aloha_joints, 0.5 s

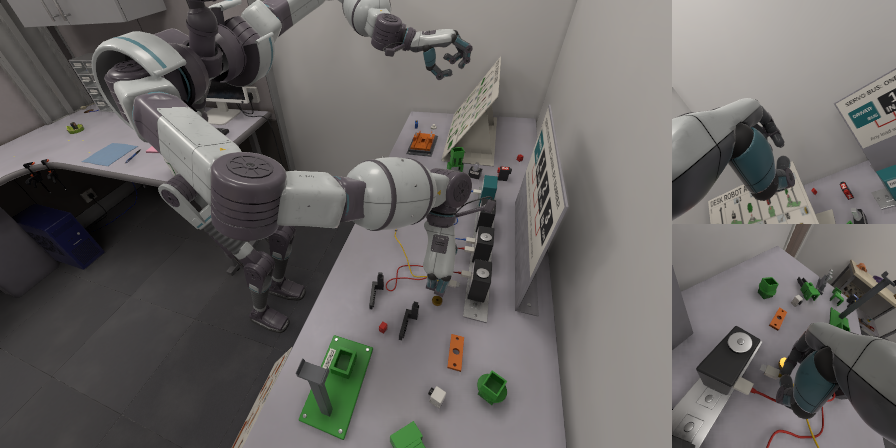R joints 109 31 -105 80 68 -94 145, 808 -213 794, 2 14 -99, -2 -99 -14, 0, tips 24 48 133, 28 66 135, 9 55 84. L joints 161 70 -142 128 16 -55 97, 741 357 1120, 57 8 -82, -81 -10 -58, 8, tips 24 -38 133, 26 -78 135, 8 -54 93. Torso joints 445. Base. Camera 814 -751 1483, -34 66 -67, 92 37 -11
[2.810, 1.229, -2.486, 2.236, 0.274, -0.966, 1.700, 0.06, 0.024, -0.038, 0.133, 0.026, -0.078, 0.135, 0.008, -0.054, 0.093, 1.898, 0.537, -1.825, 1.397, 1.190, -1.635, 2.529, 0.00, 0.024, 0.048, 0.133, 0.028, 0.066, 0.135, 0.009, 0.055, 0.084, 0.445, 0.000, 0.000, 0.000]

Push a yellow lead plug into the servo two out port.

[2.809, 1.230, -2.487, 2.235, 0.273, -0.963, 1.700, 0.06, 0.025, -0.039, 0.133, 0.026, -0.078, 0.135, 0.008, -0.055, 0.092, 1.902, 0.502, -1.847, 1.380, 1.151, -1.669, 2.577, 0.00, 0.025, 0.051, 0.132, 0.029, 0.063, 0.134, 0.009, 0.055, 0.082, 0.445, 0.000, 0.000, 0.000]
